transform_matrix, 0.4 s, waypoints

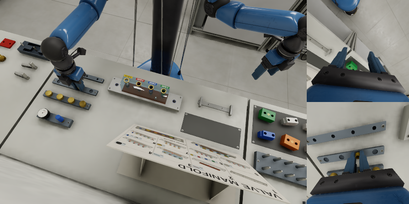R 498 -224 875, 0 0 -100, -1 100 0, 14. L 249 494 966, 0 0 -100, -57 82 0, 64. Base. Camera 783 180 1534, -43 -11 -90, -30 95 3
right matrix: -1.000 -0.007 0.001 0.498 -0.007 1.000 -0.002 -0.224 -0.001 -0.002 -1.000 0.875; gripper: 0.014
left matrix: -0.819 -0.573 0.000 0.249 -0.573 0.819 0.000 0.494 0.000 0.000 -1.000 0.966; gripper: 0.064
base: 0.000 0.000 0.000

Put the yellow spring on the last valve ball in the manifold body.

right matrix: -0.996 -0.006 0.087 0.458 -0.006 1.000 -0.001 -0.095 -0.087 -0.002 -0.996 0.947; gripper: 0.000
left matrix: -0.819 -0.574 0.000 0.248 -0.574 0.819 0.000 0.494 0.000 0.000 -1.000 0.966
